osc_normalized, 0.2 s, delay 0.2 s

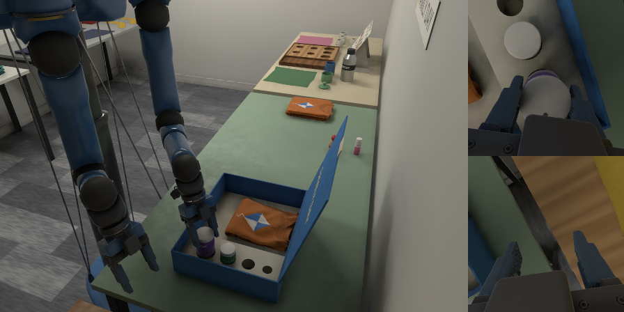R 388 -433 193, 39 -12 -91, -31 -95 0, 66. L 441 -197 109, 28 -16 -95, -50 -86 0, 56. Base. Camera 791 -850 881, -31 78 -55, 93 36 -1

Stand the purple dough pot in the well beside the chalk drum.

[0.000, 0.000, 0.000, 0.000, 0.000, 0.000, -0.41, -0.004, -0.005, -0.043, 0.000, 0.000, 0.000, -0.08, 0.000, 0.000, 0.000]
